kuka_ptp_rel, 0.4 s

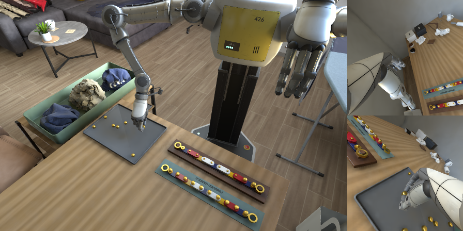R joints 29 85 -89 122 -14 -37 103, 433 -374 50, 0 0 -100, 99 14 0, 2, tips 18 39 122, 18 67 123, 7 48 68, -11 46 61. L joints 100 63 -58 123 83 -96 81, 580 127 582, 0 0 -100, -100 0 0, 104, tips 9 10 133, 25 -112 135, 6 -113 135, -11 -113 131. Torso joints 774. Base. Camera 1056 45 863, -66 -27 -71, -37 93 -1

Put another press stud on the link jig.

R: PTP_REL {A1 7.29, A2 -7.44, A3 -3.43, A4 6.71, A5 7.55, A6 -13.76, A7 -4.07}
R: GRIP(0.0)
